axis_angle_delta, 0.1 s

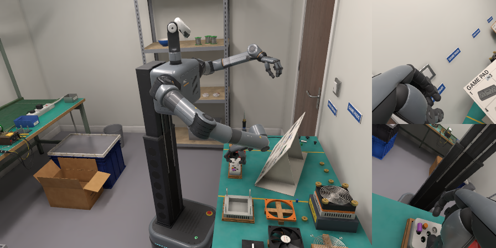R 404 -77 83, 0 -1 -100, -100 8 0, 19, tips 17 23 108, 26 74 109, 6 43 75, -13 40 66. L 499 421 426, 37 -22 -90, -86 28 -42, 12, tips 17 -32 123, 25 -61 125, 6 -61 124, -13 -40 67. Base. Camera 748 -1235 910, -43 79 -44, 89 44 -8

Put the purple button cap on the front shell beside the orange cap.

right position: 0.0 0.0 -0.9; rotation: -0.10 -0.26 0.96 1.0; gripper: 1.6; thumb: 0.0 0.1 0.0; index: -0.1 -0.4 0.0; middle: 0.0 0.0 0.0; ring: 0.0 0.0 0.0
left position: 0.0 0.0 0.0; gripper: 1.3; thumb: 0.0 -0.1 0.0; index: 0.0 0.0 0.0; middle: 0.0 -0.1 0.0; ring: 0.0 0.0 0.0
base: 0.0 0.0 0.0
